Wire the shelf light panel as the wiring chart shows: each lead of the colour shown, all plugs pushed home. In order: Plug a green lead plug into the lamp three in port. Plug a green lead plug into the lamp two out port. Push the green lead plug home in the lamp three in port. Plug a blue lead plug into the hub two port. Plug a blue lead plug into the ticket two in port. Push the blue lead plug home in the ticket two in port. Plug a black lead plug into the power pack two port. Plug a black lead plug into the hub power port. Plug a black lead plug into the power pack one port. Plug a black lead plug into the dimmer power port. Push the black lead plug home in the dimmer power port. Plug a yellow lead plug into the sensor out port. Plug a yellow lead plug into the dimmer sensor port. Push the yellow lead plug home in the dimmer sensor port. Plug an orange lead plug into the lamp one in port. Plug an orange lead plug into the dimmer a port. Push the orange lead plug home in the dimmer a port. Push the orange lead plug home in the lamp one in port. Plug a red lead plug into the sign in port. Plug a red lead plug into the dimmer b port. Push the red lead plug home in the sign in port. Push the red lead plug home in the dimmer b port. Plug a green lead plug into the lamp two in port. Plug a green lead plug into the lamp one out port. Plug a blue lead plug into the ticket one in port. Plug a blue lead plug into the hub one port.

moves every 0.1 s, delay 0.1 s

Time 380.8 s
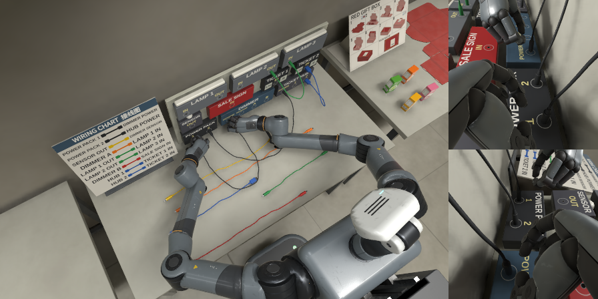C565 R510806427455560566411478460009t517529608i526564609m506544575r487541566e631761372 L465800397462563568424521438009t517471608i526436609m506456574r487460567e466748266

R493506504
R495506504
R496506504
R497506503
R498506503
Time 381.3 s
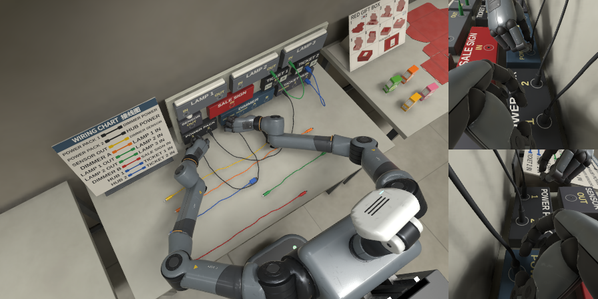C565 R506810430455560566411478460009t517529608i526564609m506544575r487541566e626762371 L465800397462563568424521438009t517471608i526436609m506456574r487460567e466748266

R498506502
R498504501
hold
hold
hold
R501499500
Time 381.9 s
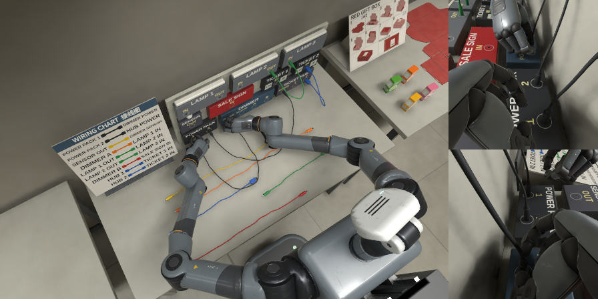C565 R506812431455560566411478460009t517529608i526564609m506544575r487541566e623763370 L465800397462563568424521438009t517471608i526436609m506456574r487460567e466748266

Rt500502500i500497500
Rt500504500i499495500
Rt500504500
Rt500503500i499495500
Ri499495500
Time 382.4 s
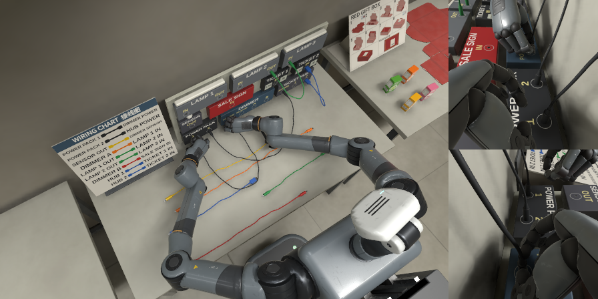C565 R506812431455560566411478460003t517532608i525560609m506544575r487541566e624763371 L465800397462563568424521438009t517471608i526436609m506456574r487460567e466748266

Rt500502500i499495500
Rt500500499i500498499
Rt501504497i500496496m500500498r500500498
Rt501508495i499493494m500500497r500500497
Rt501510495i499491494
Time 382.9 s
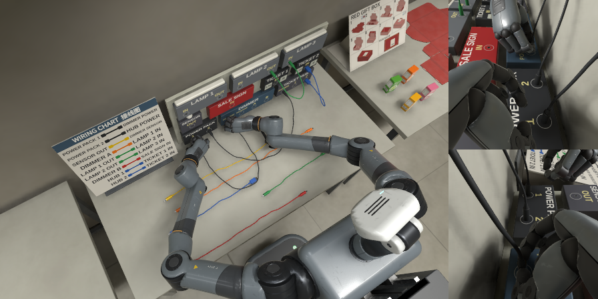C565 R506812431455560566411478460001t517533607i525556609m506544574r487541566e624763371 L465800397462563568424521438009t517471608i526436609m506456574r487460567e466748266

Rt502510496i499490495m500500497r500500497
R500500500m500500497r500500497
R499500499m500500497
Rm500500497r500500497
Ri499490494m500500497
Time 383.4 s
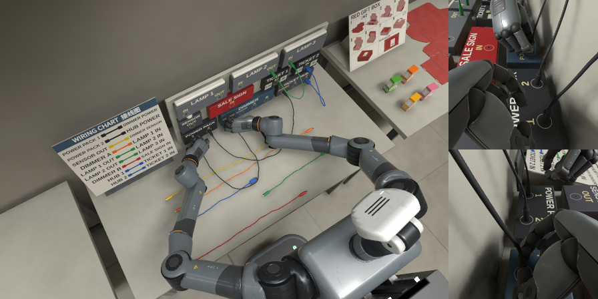C565 R506812430455560566411478460000t517534607i525556609m506544569r487541561e623763370 L465800397462563568424521438009t517471608i526436609m506456574r487460567e466748266

hold
Rm500500497r500501497
Rt502512495i499488492r500501498
R500500501t504519490i499481486m500501498
R500500502t504522488i498479484r500501499
R499500503t504523487i498478483m500501499
R498500504
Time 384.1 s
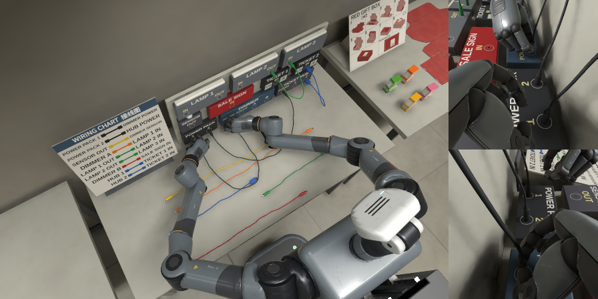C565 R506812430455560566411478460000t517534607i525556609m506545564r487542557e623763370 L466800397462563568424521438009t517471608i526436609m506456574r487460567e466748266

R498500505
R498500506501500499500t506523487
R497500506505500494500
R496500505508500487500 L499501501
R496500505510500484500
